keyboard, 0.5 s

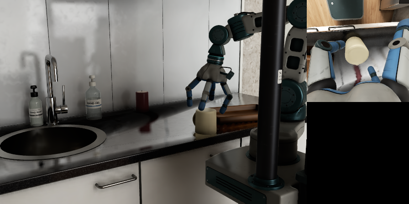R 190 287 1283, -18 98 -1, -94 -17 30, 101, tips 0 -60 157, 123 0 139, 0 60 158, -123 0 139. Camera 1286, 0 20 98, 100 2 0

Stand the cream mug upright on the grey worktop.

> r4 k2 q19 l4 z3 index 1 0 0
